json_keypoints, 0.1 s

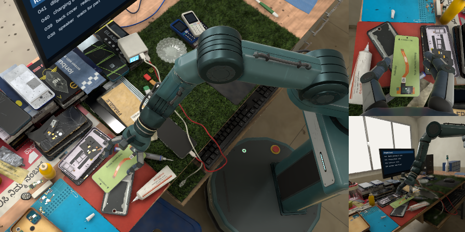R 646 30 52, 52 43 -74, 72 -68 11, 64, tips 0 -39 122, 10 40 123, -10 39 123. Camera 601 328 955, -12 -43 -89, -99 7 10
{"arm": {"points": [583.3, -21.2, 140.3, 615.3, 59.3, 47.2, 676.1, 1.7, 56.4], "thumb": [0.0, -39.3, 122.3], "index": [9.7, 39.6, 123.4], "middle": [-9.7, 39.2, 123.4]}}

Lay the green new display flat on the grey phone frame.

{"arm": {"points": [584.3, -22.2, 131.9, 618.1, 55.9, 38.9, 673.8, 3.2, 46.8], "thumb": [0.0, -37.1, 122.3], "index": [9.7, 36.4, 123.4], "middle": [-9.7, 35.9, 123.4]}}
